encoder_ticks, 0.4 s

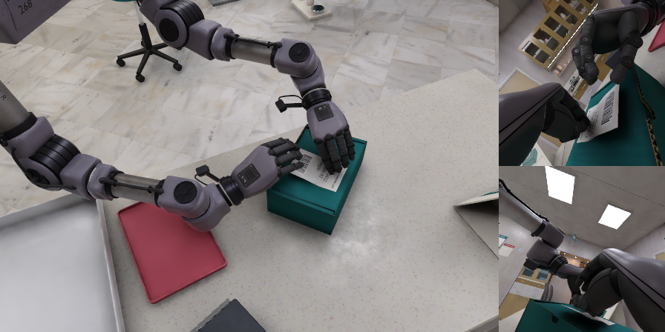R joints 14 5 79 110 -47 -81, 605 -67 883, 51 78 -37, 44 13 89, 14, tips 15 32 124, 22 62 126, 5 61 125, -12 61 122, -31 63 110. L joints 45 -15 46 50 -53 -87, 705 -56 849, 43 -35 -83, -23 85 -48, 0, tips 13 -47 122, 21 -51 125, 5 -52 126, -11 -51 122, -29 -52 110. Torso joints 430. Base. Camera 728 -617 1487, -24 61 -75, 95 29 -6
2211,2100,2952,3298,1513,1126,14,15,32,124,22,62,126,5,61,125,-12,61,122,-31,63,110,2561,1880,2571,2613,1445,1056,0,13,-47,122,21,-51,125,5,-52,126,-11,-51,122,-29,-52,110,430,0,0,2048

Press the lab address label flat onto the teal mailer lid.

2185,2047,3123,2828,1523,1522,14,15,32,124,22,62,126,5,61,125,-12,61,122,-31,63,110,2562,1878,2560,2609,1449,1054,0,19,-71,109,19,-33,117,5,-41,121,-12,-51,122,-29,-53,110,429,0,0,2048
